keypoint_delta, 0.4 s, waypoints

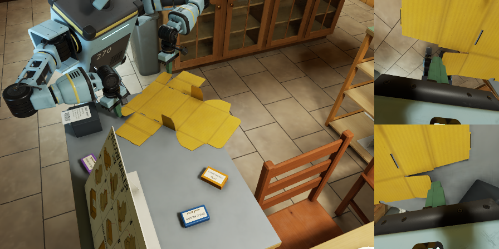R -306 912 944, 2 100 5, -55 5 -83, 0. L -99 918 1256, -2 100 -5, -55 -5 -84, 0. Base. Camera 946, -1 72 69, 100 1 0

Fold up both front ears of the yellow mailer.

R500519500496502492491500485 L501516500505501508510499515 B500500500
